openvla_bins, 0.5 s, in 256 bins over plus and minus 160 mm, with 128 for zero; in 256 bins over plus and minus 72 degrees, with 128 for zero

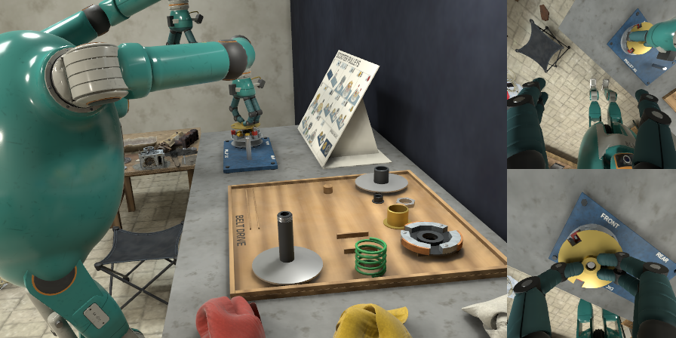R -24 -138 1451, 8 93 35, 63 22 -74, 17, tips 0 -19 130, 12 15 131, -12 14 131. L -211 -337 1440, 7 94 34, 66 21 -72, 126, tips 0 75 145, 12 -74 147, -12 -74 147. Base. Camera 441, -7 -94 -34

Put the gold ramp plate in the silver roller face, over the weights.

129 139 131 128 128 128 4 128 128 128 128 128 128 128 128 128 128 128 128 128 128 128 255 128 128 128 128 128 128 128 128 128 128 128 128
